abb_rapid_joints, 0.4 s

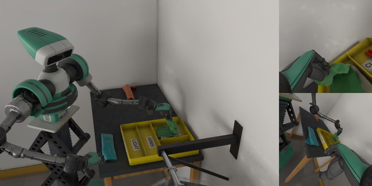R joints 52 85 -68 102 139 -60 -89, 381 -295 145, 3 26 -97, 14 96 26, 68, tips 15 5 125, 21 88 125, 4 89 126, -13 89 122, -27 89 109. L joints 26 16 -17 88 -23 -60 50, 640 285 117, 39 21 -90, -80 -41 -44, 0, tips 15 -36 124, 25 -47 125, 4 -48 125, -13 -47 122, -27 -49 109. Torso joints 346. Base. Camera 923 -1144 1069, -29 84 -47, 95 31 -3
T_ROB_R: MoveAbsJ [52.0,85.3,-68.0,101.8,138.8,-60.2,-88.6], vmax, fine, tool0;
T_ROB_R: g_MoveTo 68.3;
T_ROB_R: Set_thumb [14.6,5.0,124.5];
T_ROB_R: Set_index [20.9,87.9,125.5];
T_ROB_R: Set_middle [4.2,88.7,125.9];
T_ROB_R: Set_ring [-12.6,88.9,121.6];
T_ROB_R: Set_little [-27.3,88.9,109.3];
T_ROB_L: MoveAbsJ [26.1,16.4,-17.2,87.6,-23.0,-60.4,49.8], vmax, fine, tool0;
T_ROB_L: g_MoveTo 0.0;
T_ROB_L: Set_thumb [14.9,-36.2,123.5];
T_ROB_L: Set_index [24.8,-46.8,124.5];
T_ROB_L: Set_middle [4.0,-47.7,124.9];
T_ROB_L: Set_ring [-12.6,-47.1,122.0];
T_ROB_L: Set_little [-27.3,-48.8,108.9];
Set_torso [345.7];
Set_base [0.0,0.0,0.0];

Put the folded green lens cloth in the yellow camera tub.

T_ROB_R: MoveAbsJ [52.0,85.4,-68.0,101.9,138.8,-60.2,-88.6], vmax, fine, tool0;
T_ROB_R: g_MoveTo 68.4;
T_ROB_R: Set_thumb [14.7,4.9,124.5];
T_ROB_R: Set_index [20.9,88.1,125.5];
T_ROB_R: Set_middle [4.2,88.9,125.9];
T_ROB_R: Set_ring [-12.6,88.2,121.6];
T_ROB_R: Set_little [-27.6,90.7,109.2];
T_ROB_L: MoveAbsJ [25.0,16.6,-17.3,88.9,-22.8,-60.6,49.5], vmax, fine, tool0;
T_ROB_L: Set_thumb [17.1,-54.2,116.9];
T_ROB_L: Set_index [20.0,-36.7,119.7];
T_ROB_L: Set_middle [4.5,-42.8,122.1];
T_ROB_L: Set_ring [-12.6,-47.9,121.9];
T_ROB_L: Set_little [-27.3,-49.2,108.7];
